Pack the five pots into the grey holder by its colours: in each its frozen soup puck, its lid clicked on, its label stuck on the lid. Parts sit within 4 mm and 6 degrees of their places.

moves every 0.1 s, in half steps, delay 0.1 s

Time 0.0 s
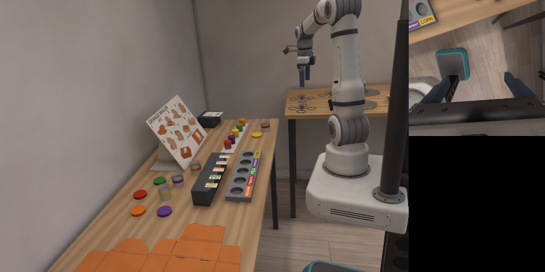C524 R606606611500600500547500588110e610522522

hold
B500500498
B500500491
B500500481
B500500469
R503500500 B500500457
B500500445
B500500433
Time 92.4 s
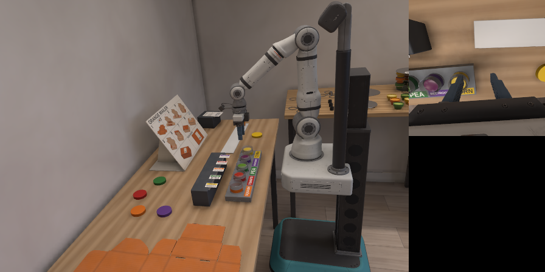C524 R526662604500600499527501596054e602552594

R512500622
R514500624
R515500622
R514500621
R512500622
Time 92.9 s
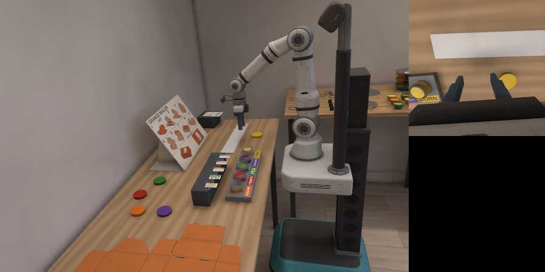C524 R530662635500600499527501596054e597552597

R512502622
R515502622
R514502621
R514500621
R514502621
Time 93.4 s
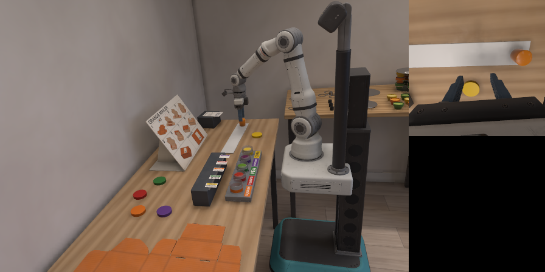C524 R533662665500600499527501596054e588554610

R511514611
R510526594
R506536562
R503538531
R501524508
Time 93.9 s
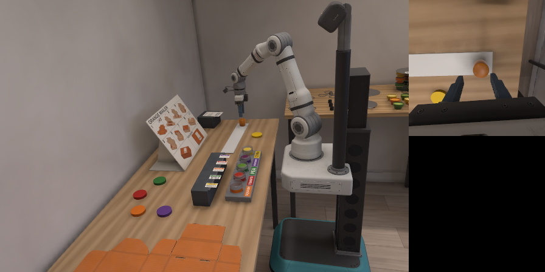C524 R536666691500600499527501596054e581560626

R500508503
hold
hold
R499510502
R499520502
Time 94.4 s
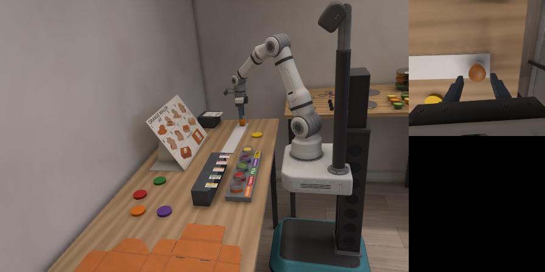C524 R536669692500600500527500596054e580561628

R499526502
R499522502
R499512502
hold
R500500500
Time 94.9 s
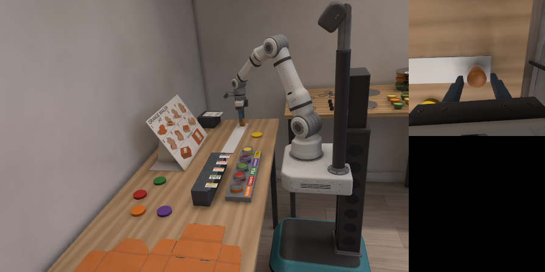C524 R536674692500600500527500596054e578562630

R500500500500500500482
hold
hold
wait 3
R501500498500500500496
hold
